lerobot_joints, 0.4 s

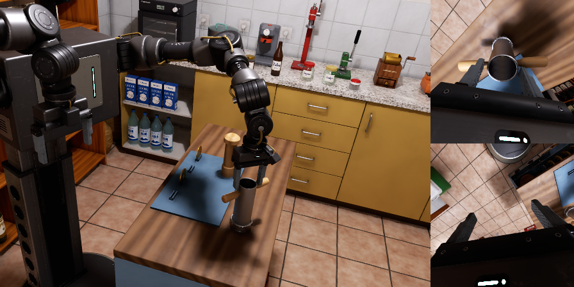R joints 132 30 -93 138 -73 37 -157, 346 -173 341, 0 0 -100, 0 100 0, 110. L joints 105 19 -117 70 -73 21 -71, 630 234 169, 0 0 -100, -52 -85 0, 69. Torso joints 802. Camera 1050 -615 825, -47 73 -49, 80 59 9
{"right_j1.pos": 131.7, "right_j2.pos": 30.0, "right_j3.pos": -92.6, "right_j4.pos": 137.7, "right_j5.pos": -73.4, "right_j6.pos": 37.3, "right_j7.pos": -157.4, "right_grip.pos": 100, "left_j1.pos": 105.2, "left_j2.pos": 19.1, "left_j3.pos": -117.3, "left_j4.pos": 70.5, "left_j5.pos": -73.5, "left_j6.pos": 21.0, "left_j7.pos": -70.6, "left_grip.pos": 63, "t1.pos": 802.0}

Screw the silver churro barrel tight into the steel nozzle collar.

{"right_j1.pos": 131.6, "right_j2.pos": 30.0, "right_j3.pos": -92.6, "right_j4.pos": 137.8, "right_j5.pos": -73.4, "right_j6.pos": 37.3, "right_j7.pos": -157.3, "right_grip.pos": 100, "left_j1.pos": 105.7, "left_j2.pos": 18.9, "left_j3.pos": -118.3, "left_j4.pos": 71.0, "left_j5.pos": -72.6, "left_j6.pos": 21.4, "left_j7.pos": -14.9, "left_grip.pos": 63, "t1.pos": 802.6}
